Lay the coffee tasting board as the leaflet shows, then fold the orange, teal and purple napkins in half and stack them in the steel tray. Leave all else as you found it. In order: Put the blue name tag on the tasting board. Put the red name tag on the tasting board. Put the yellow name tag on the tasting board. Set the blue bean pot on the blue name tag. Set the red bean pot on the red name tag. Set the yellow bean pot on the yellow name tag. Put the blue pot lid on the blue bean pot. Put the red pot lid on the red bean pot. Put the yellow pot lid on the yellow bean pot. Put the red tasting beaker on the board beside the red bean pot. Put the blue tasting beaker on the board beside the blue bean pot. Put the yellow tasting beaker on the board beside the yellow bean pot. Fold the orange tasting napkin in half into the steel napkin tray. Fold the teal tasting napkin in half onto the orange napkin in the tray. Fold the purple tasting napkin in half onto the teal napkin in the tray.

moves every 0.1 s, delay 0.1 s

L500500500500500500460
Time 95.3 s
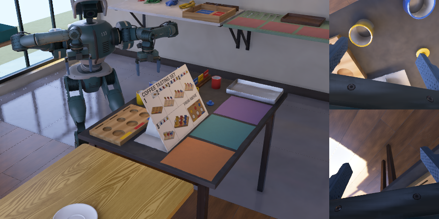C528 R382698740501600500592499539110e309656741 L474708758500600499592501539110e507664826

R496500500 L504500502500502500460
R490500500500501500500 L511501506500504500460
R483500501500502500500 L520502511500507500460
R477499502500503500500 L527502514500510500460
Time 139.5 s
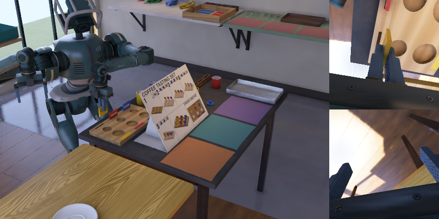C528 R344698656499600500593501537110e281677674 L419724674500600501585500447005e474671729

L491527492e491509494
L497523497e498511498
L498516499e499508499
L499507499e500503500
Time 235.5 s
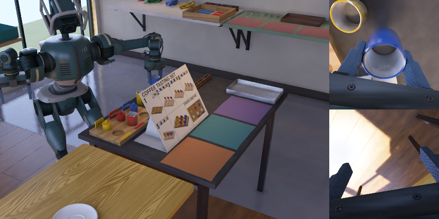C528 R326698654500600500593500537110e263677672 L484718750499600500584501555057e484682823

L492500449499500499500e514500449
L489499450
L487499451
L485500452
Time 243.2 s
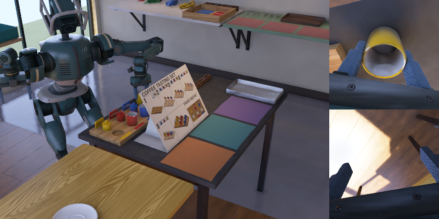C528 R326698654500600500593500537110e263677672 L464739747500600500584500555058e485686819

L500482500
L500472499
L499464498501500501500
L499458495e505489487
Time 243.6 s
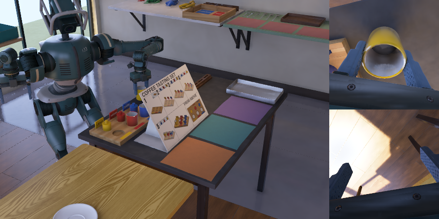C528 R326698654500600500593500537110e263677672 L464733747500600499584500555058e485685819

L497456489
L494467475
L490482461
Re500501500 L488493453e508496444
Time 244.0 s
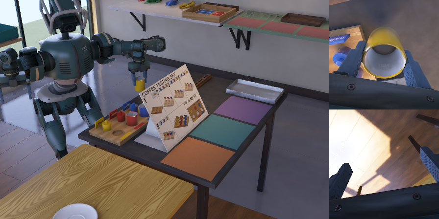C528 R326698654500600500593500537110e262677672 L462715739499600500584500555058e488681809

L487498451e502488447
L488499450e499488450
L488499450
L487500450e492491452
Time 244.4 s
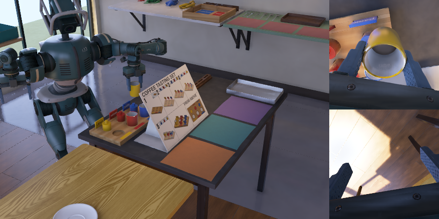C528 R326698654500600500593500537110e263677672 L457714718499600501584500555058e490678786

L487501451e489486456
L488500450
L488500450
L488500450
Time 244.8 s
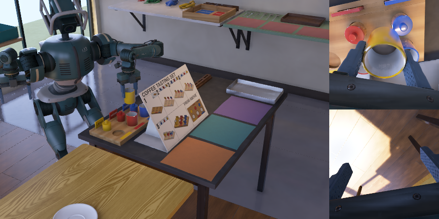C528 R326698654500600500593500537110e263677672 L452714697499600501584500555058e486674765

L488500450
L488500451
L488501451
L488501450
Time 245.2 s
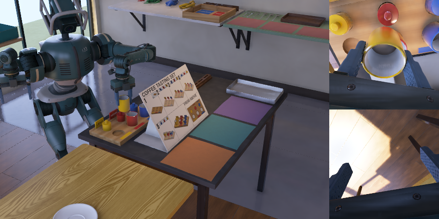C528 R326698654500600500593501537110e263677672 L446714676499600502584500555058e476673746

L489503451
L491513458e465501469
L493525468e473507479
L497531482
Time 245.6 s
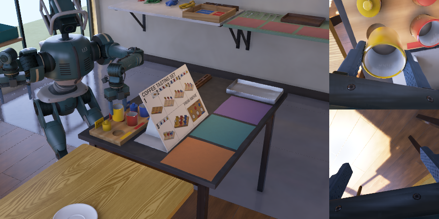C528 R326698654500600500593500537110e263677672 L441718657499600502584500555058e460673730

L500531494499500499500
L502524499
L502516500
L501508500
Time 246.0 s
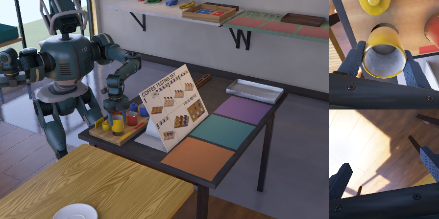C528 R326698654500600500593500537110e263677672 L441728654500600501583500555058e457678727

hold
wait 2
L500501500
L500503500
L500506501
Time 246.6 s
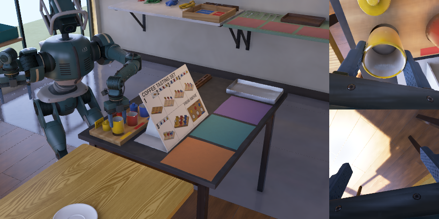C528 R326698654500600500593500537110e263677672 L441730654500600500583500555058e457679727

L500507501499500500500
L500508500
L501508500
L500507500
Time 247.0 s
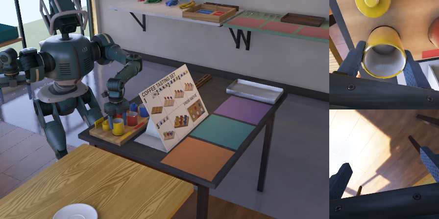C528 R326698654500600500593500537110e263677672 L441733654500600500584500555058e458681728

L500506500
L500505500
L500504500
hold
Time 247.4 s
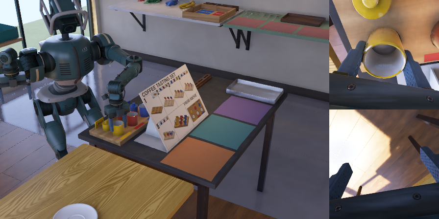C528 R326698654500600500593500537110e263677672 L441736654500600500583500555058e458683728

hold
L500501500500500500525
L500500500
hold
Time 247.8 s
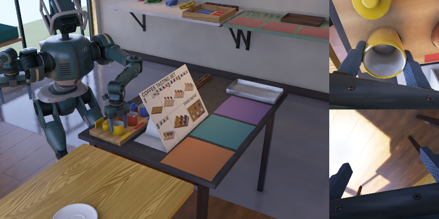C528 R326698654500600500593500537110e263677672 L441737654500600499584501555062e458683728

hold
hold
hold
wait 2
R500498500 L500498500
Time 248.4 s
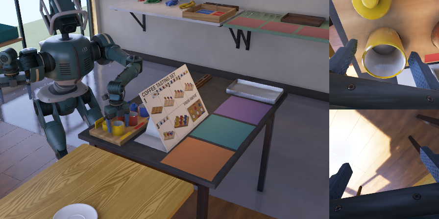C528 R326698654500600500593500537110e263677672 L441736654500600499583501555083e458683728

R500491500e500491500 L500491500e500489500
R500482500e500483500 L500482500e500480500
R500477500e500478500 L500477500e500477500
R500477500e500478500 L500477500e500478500
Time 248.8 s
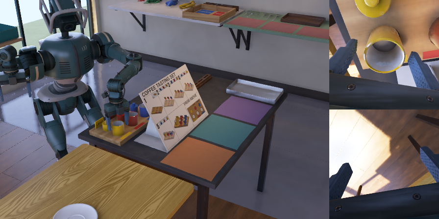C528 R326694654500600500593500537110e263673672 L441732654500600499584501555083e458678728

R500480500e500480500 L500480500e500479500
R500487500e499486500 L500487500e500484499
hold
hold
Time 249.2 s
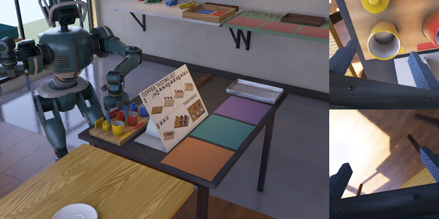C528 R326686654500600500593500537110e263665672 L441724654500600499584501555083e458670728

L500500500
hold
hold
R508502504500499500460 L501499502500500500495
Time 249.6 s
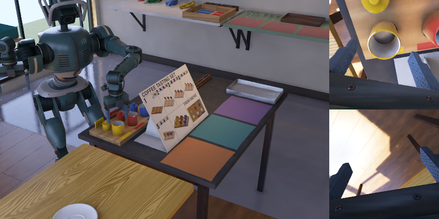C528 R326686654500600500593500537110e263665672 L441724654500600499584501555083e458670728

R516504510500499500460 L502498505
R524506516500498500460 L503497508500500500495
R530508519500498500460 L503496509
R536510523500498500460 L504495511501499500495
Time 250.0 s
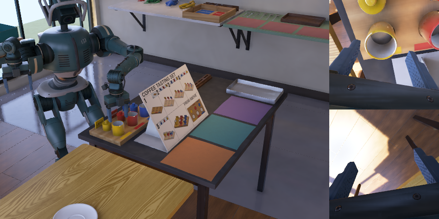C528 R332687658500600500592500539087e265662669 L442723656500600499583500555073e460669730

R541511526500497500464 L505495513
R543511528500497499500e533470482 L505495513500499500495
R543512528500497499500e538469483 L505495513
R543511527501497499500e543470484 L505495513500500500495
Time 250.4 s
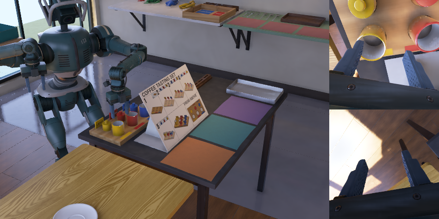C528 R349692669499600499591501542051e277651662 L444721661500600500583500556063e465669734

R543512527501497500500e549471485 L505495513
R544511527500497499500e554474488 L505495513500499500495
R544511528500497499500e556479491 L505495513
R544511528500496499500e559482495 L505495513501499500495
